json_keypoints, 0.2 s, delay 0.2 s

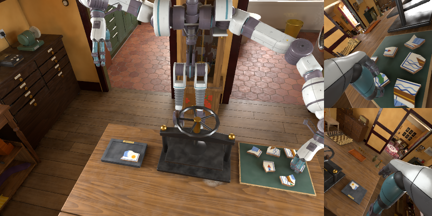R 561 -408 580, 0 0 -100, 100 0 0, 119, tips 21 -14 152, 30 130 154, 6 130 155. L 742 594 38, 2 0 -100, -74 67 -1, 40, tips 21 -27 153, 30 -88 154, 6 -88 154. Base. Camera 1500 13 1098, -73 -13 -67, -12 99 -6
{"right": {"points": [561.2, -408.3, 699.8, 491.4, -408.2, 580.0, 630.4, -407.9, 579.6], "thumb": [21.3, -13.6, 151.9], "index": [30.0, 129.6, 153.6], "middle": [5.7, 130.2, 154.5]}, "left": {"points": [739.6, 594.1, 157.6, 719.4, 614.1, 37.2, 763.8, 573.4, 38.1], "thumb": [21.5, -27.5, 153.0], "index": [29.7, -87.8, 154.5], "middle": [5.6, -88.5, 154.4]}, "base": [0.0, 0.0, 0.000]}

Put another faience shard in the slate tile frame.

{"right": {"points": [560.8, -408.5, 699.9, 491.0, -408.4, 580.1, 630.0, -408.2, 579.8], "thumb": [21.2, -13.5, 151.9]}, "left": {"points": [718.8, 567.0, 185.2, 701.4, 578.0, 64.9, 739.2, 554.2, 65.5], "thumb": [21.8, -36.6, 151.1], "index": [29.7, -80.8, 153.5], "middle": [5.7, -84.2, 153.3]}, "base": [0.1, 0.2, 0.000]}
